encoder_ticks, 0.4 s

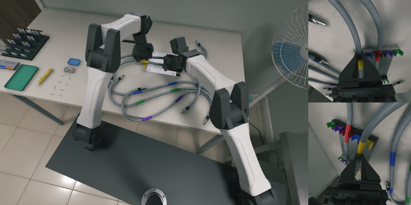R joints 40 67 39 36 89 -65, 578 94 67, 45 41 -79, -83 -14 -55, 12. L joints 2 53 57 65 85 -79, 555 311 66, 9 -9 -99, 99 16 7, 11. Camera 14 21 707, 44 16 -89, 34 -94 0
2509,2809,2496,2457,3059,1313,12,2071,2647,2699,2787,3016,1149,11

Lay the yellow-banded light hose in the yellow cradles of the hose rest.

2511,2829,2482,2460,3061,1313,2,2071,2644,2725,2785,3016,1149,7
